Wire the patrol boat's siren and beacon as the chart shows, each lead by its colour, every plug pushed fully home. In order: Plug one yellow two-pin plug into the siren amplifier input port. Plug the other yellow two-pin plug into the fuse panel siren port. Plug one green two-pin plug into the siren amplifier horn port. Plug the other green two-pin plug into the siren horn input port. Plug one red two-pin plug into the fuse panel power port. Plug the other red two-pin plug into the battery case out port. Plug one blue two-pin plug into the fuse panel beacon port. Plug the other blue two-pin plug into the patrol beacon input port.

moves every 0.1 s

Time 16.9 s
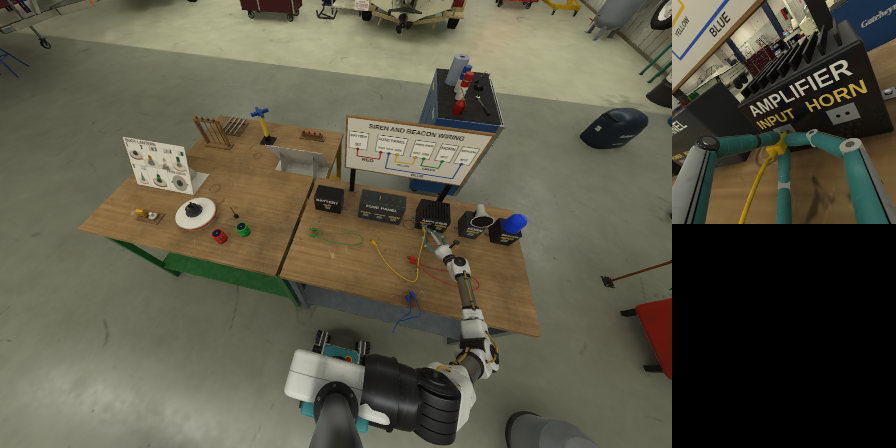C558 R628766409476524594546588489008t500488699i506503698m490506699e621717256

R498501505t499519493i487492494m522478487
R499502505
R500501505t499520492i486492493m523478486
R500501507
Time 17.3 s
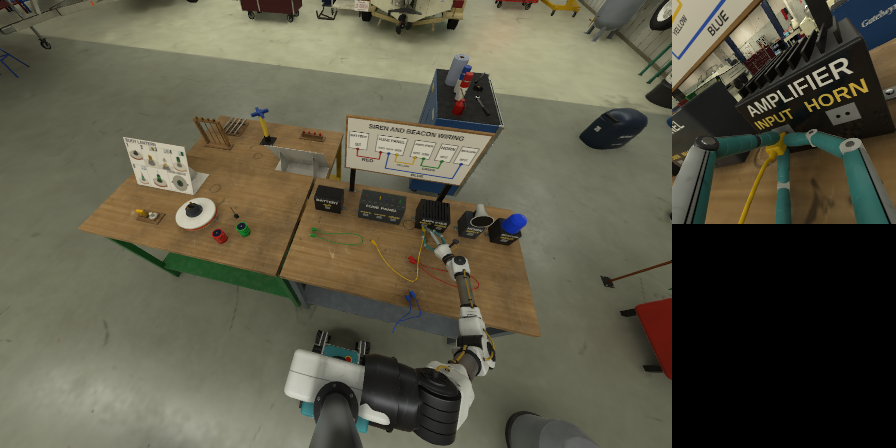C557 R628767411476524594546588489008t500488698i506503697m489506699e620718259

R499500507
Rt499520493i487493495
R498499505
hold
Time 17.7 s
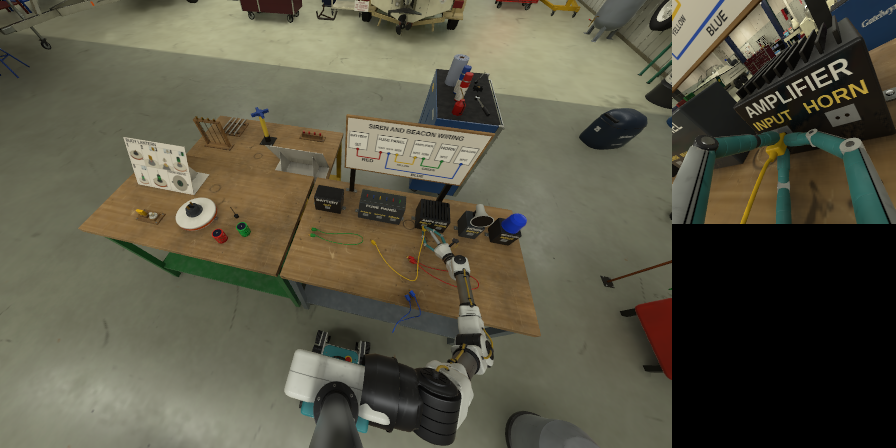C557 R628767412476524594546588489008t500488698i506503697m490506698e619718261

hold
hold
R497500505500504499500t499529488i479488490m532473480
R496500505501507499500t499531487i477487489m534472478
R495500506502508499500t499529487m534472477
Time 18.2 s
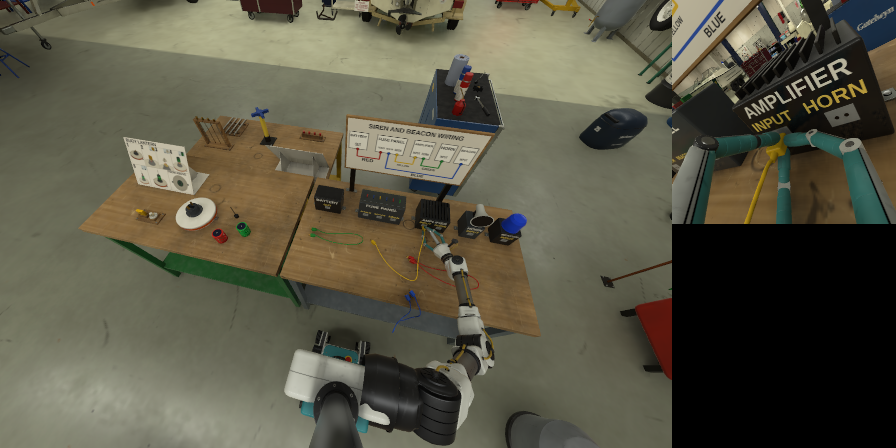C557 R628767412480524595546588488007t500488698i505503697m490506698e619718260

R494499507502507500500t499529488m534471477
R495499509t499528488m533471478
R495499511
R495498513i470483482m535479481
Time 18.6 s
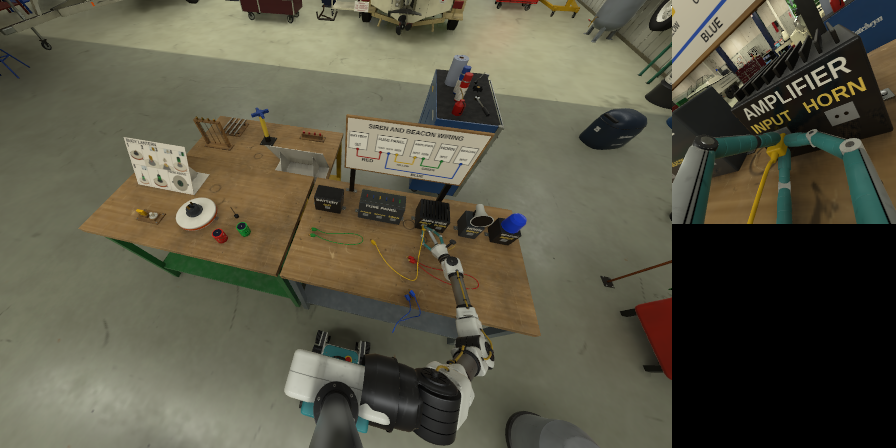C557 R628767413484522596546588487007t500489697i506503697m490507698e619719260

R495498514
R494498511
hold
hold
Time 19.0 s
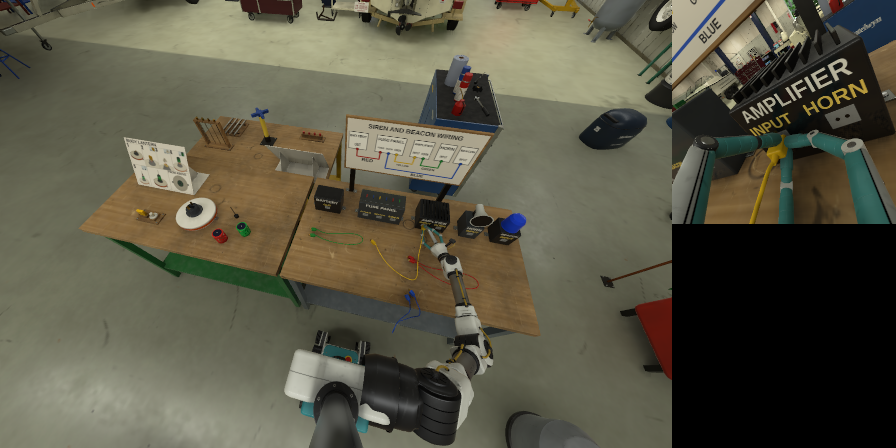C557 R628767415485522596546588487006t500490697i504504696m492509698e618719262

R495498506t500520493i478486489m525482487
R496498503t500507498i492495497m509494497
R497498500t500499500i501500500m499500500
R498498496t500499500i501500500m499500500
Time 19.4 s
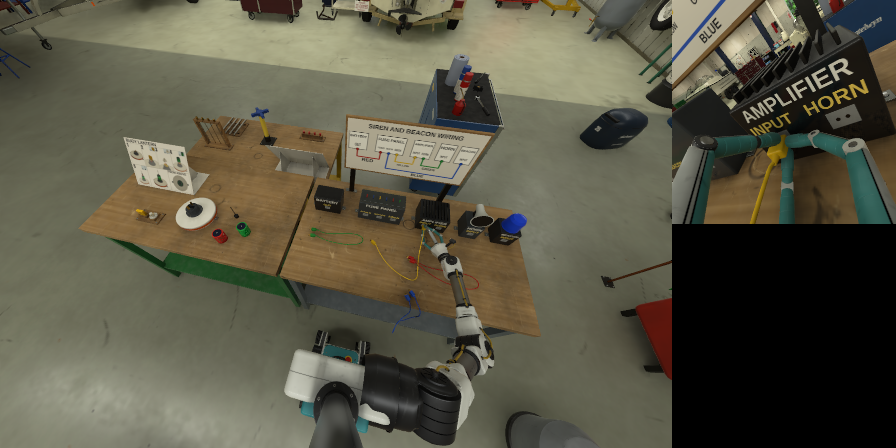C557 R628767414485522596546588487009t500488697i506505696m491510699e618718260

R499497488t500498500i501500500m498500500
R500495477t500498500i502501500m498500500
R507488464t500497500i502502500m497501500
R515478454
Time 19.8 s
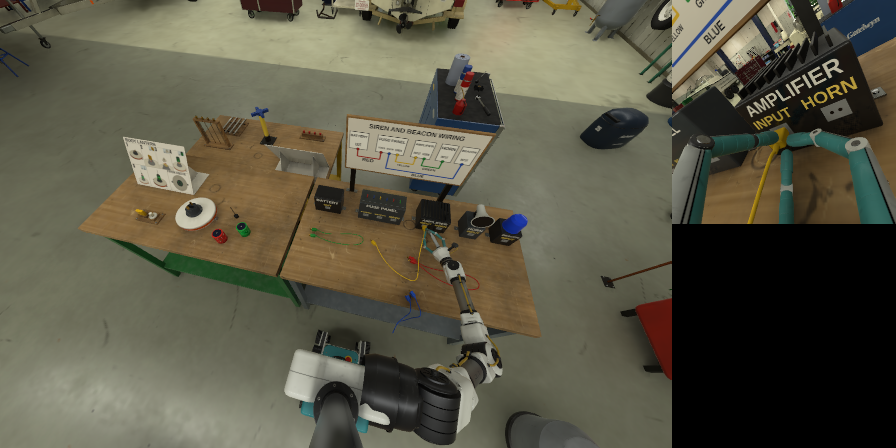C558 R630766405485522596546588487015t500485697i508506696m488511699e622717252

R515469444i505502501m497501500
R507463437t500498501i506502502m496500500
R496462436t500497502i507502502m496499500
R489465441t500496502i505502502
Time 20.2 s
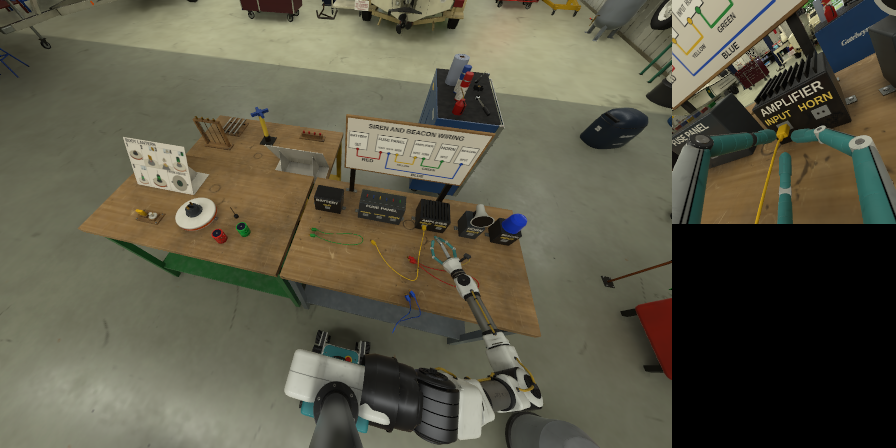C558 R633756386485523596546588486024t500482699i515509698m484511699e634705234

R486472454
R487478467
R490485481
hold
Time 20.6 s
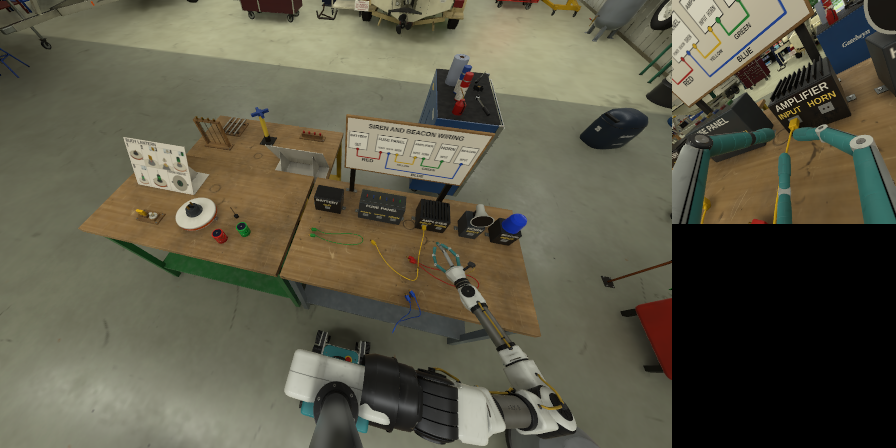C558 R630750375485523596546588487027t500480699i517510699m483511699e640693223

hold
hold
Rt500499500
hold
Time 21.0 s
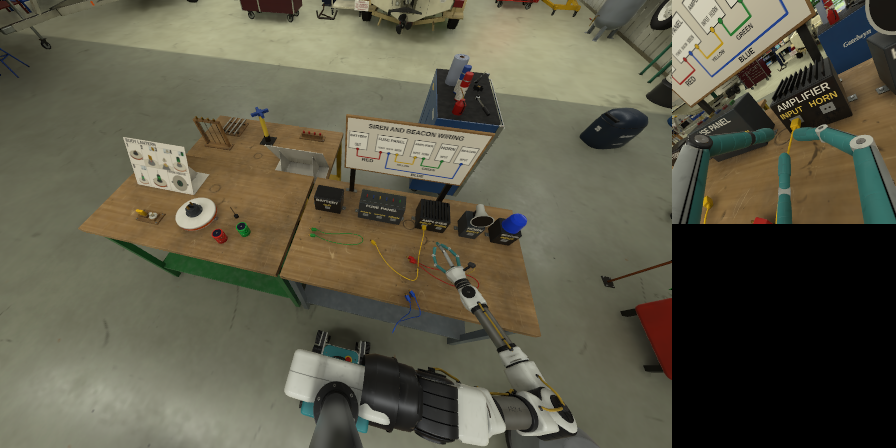C558 R630749375484522596546588487027t500479699i517510699m483511699e640693222

hold
hold
R497498501
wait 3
B500501501
B501505509
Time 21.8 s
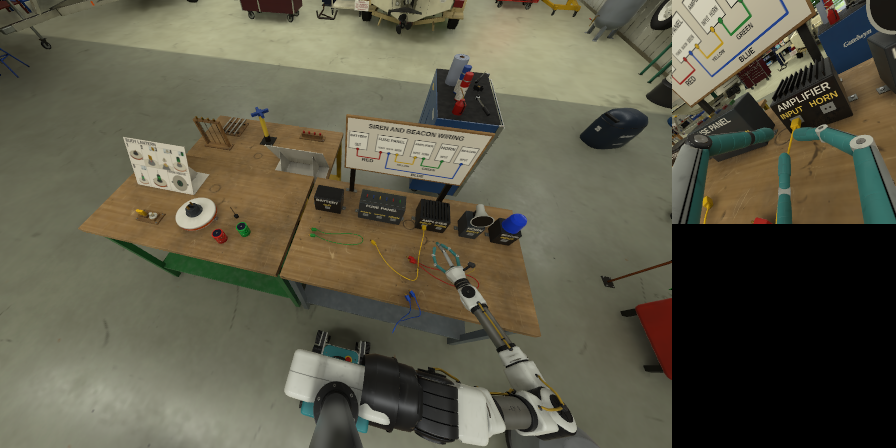C558 R630749375484522596546588487027t500479699i517510699m483511699e640693222

B503512525
B505521543
B506528557
B506533565
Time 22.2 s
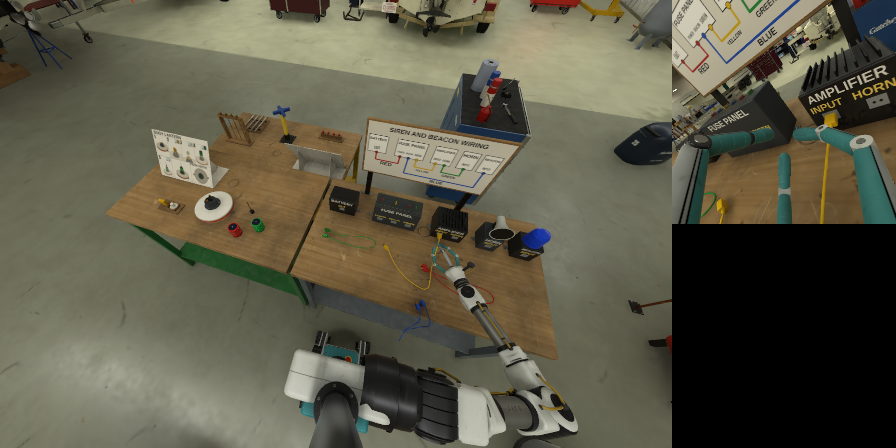C557 R627750376484522596545588487027t500479699i517510699m483511699e637692224

R491495503 B506534569
R493495502 B506532566
R495495502 B506527558
R498497501 B505521545
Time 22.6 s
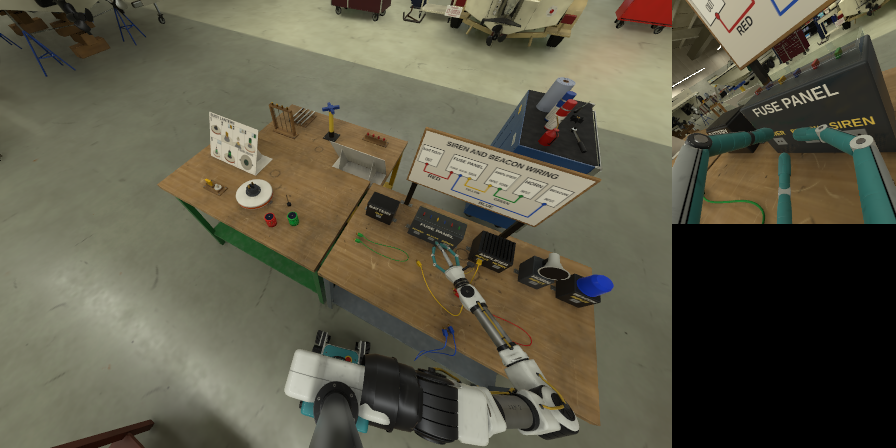C558 R629749375485523596546588487027t500479699i517510699m483511699e642692222

R501498499 B503512528
R502500497
R504500496
hold
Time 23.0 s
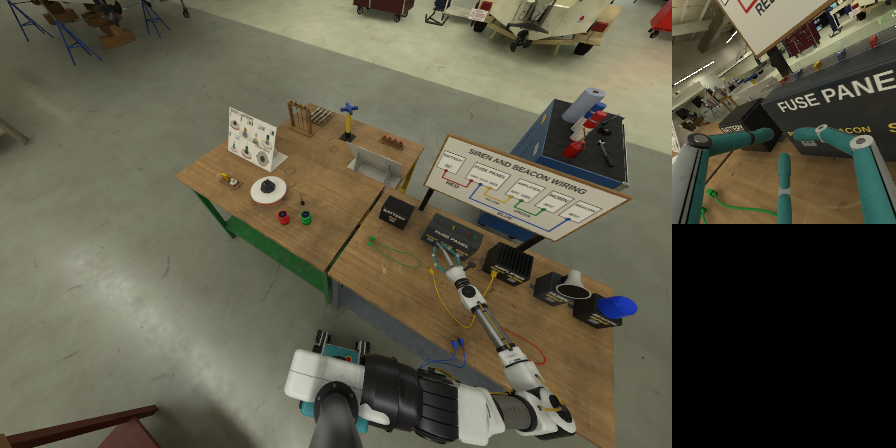C558 R632749375484522596546588487027t500479699i517510699m483511699e642694221

hold
hold
hold
hold
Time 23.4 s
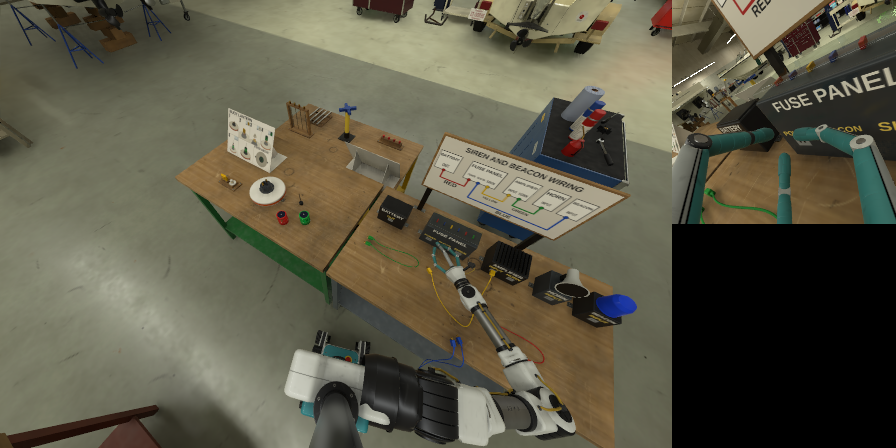C558 R630750375484522596545588487027t500479699i517510699m483511699e640693222

hold
hold
hold
R498498494500498496500
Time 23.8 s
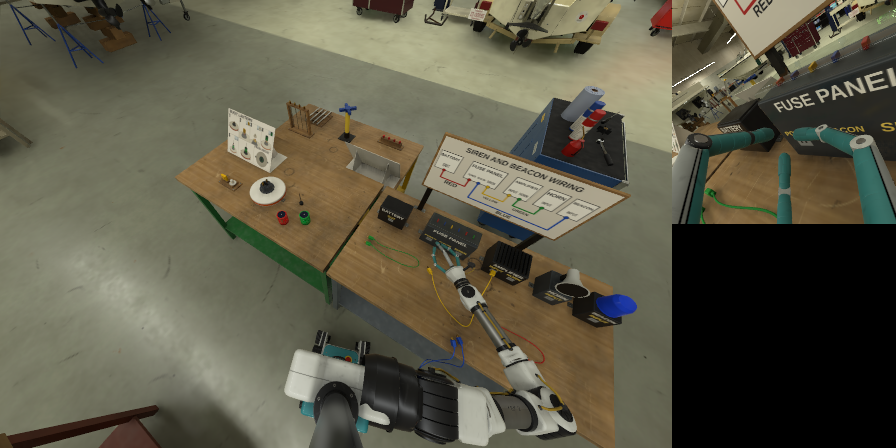C558 R630749375484522596546588487027t500479699i517510699m483511699e640693222

R497498488501496491500
R497498482501493484500
R496498479502491478500
R497499477502488473500
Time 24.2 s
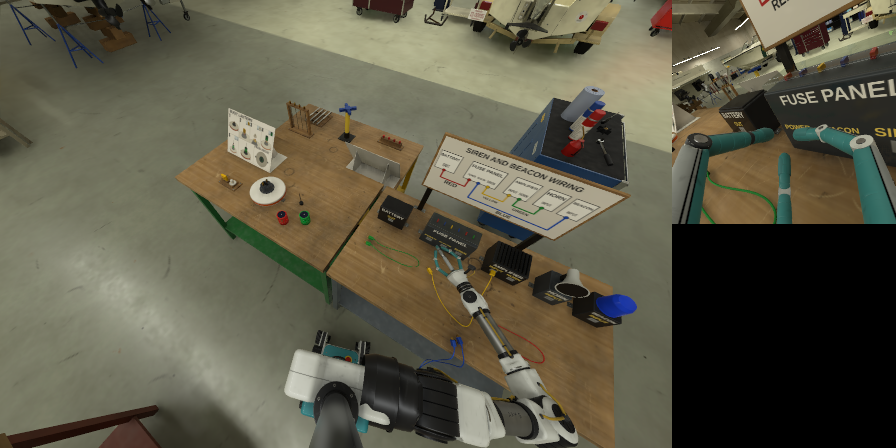C558 R629750370481524595561579492027t500479699i517510699m483511699e639694217

R496500476503487469500
R497500475503486467500
R497500474503486465500
R496500475503487465500
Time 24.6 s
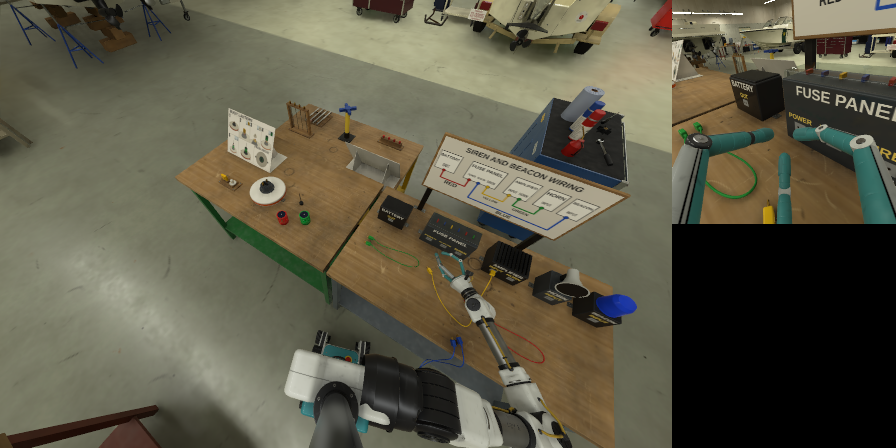C558 R629751362476529593585552506027t500479699i517510699m483511699e636697209

R495501475503487465500
R495502474503488465500
R495503474502488465500
R494505473502489465500e502482482
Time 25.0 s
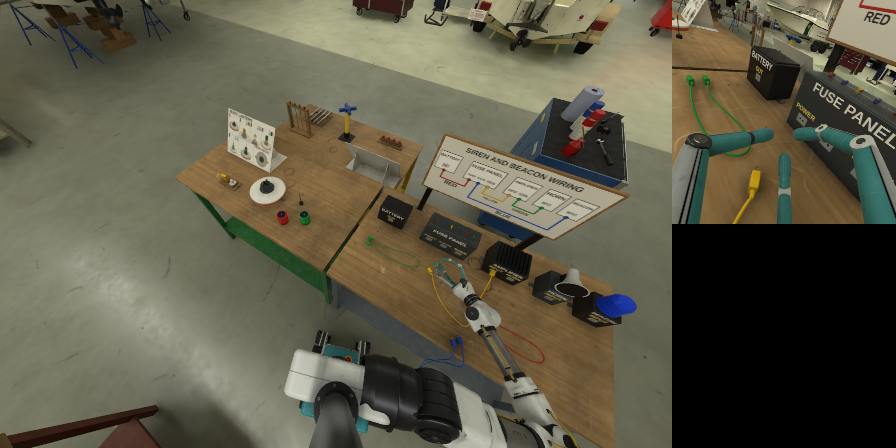C558 R628752353476536590597515519027t500479699i517510699m483511699e636692203

R493506474502489465500
R491510474502490465500
R490510474502490465500
R491515475501491467500
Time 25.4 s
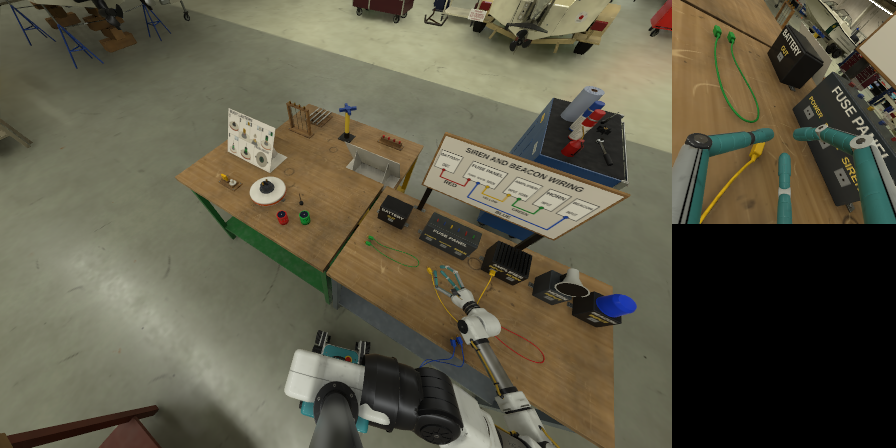C557 R627756345482543589593477530027t500479699i517510699m483511699e630697195

R493519477500493471500
R494523481500495479500
R495522486500497487500
R497516491
